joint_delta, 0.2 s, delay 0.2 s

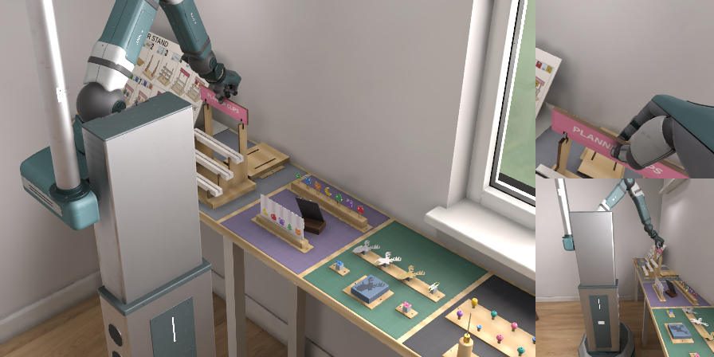R joints 73 35 120 -17 28, 247 -519 1096, 31 -6 -95, -10 -100 3, 0, tips 15 37 124, 16 53 126, 7 45 63. Torso joints 850. Base. Camera -1505 884 2245, 63 -56 -54, -67 -74 -1

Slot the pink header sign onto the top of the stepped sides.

R501518500478505500t501507498i501492497m500500500 B500500500
